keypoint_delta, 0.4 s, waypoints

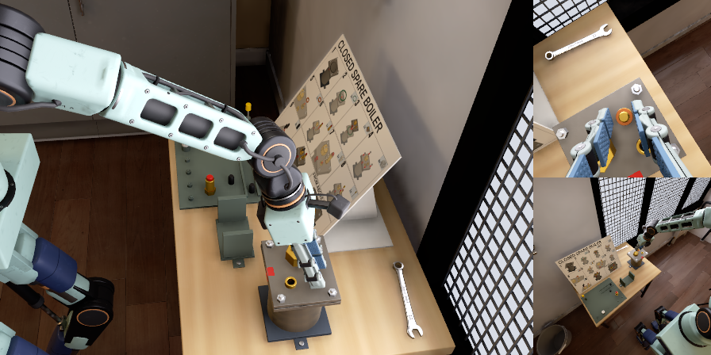R 122 791 584, 35 94 -4, -12 0 -99, 29. Base. Camera 1735, 3 70 71, 100 -5 0

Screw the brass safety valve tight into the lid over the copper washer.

R490438523482507500498501500 B500500500
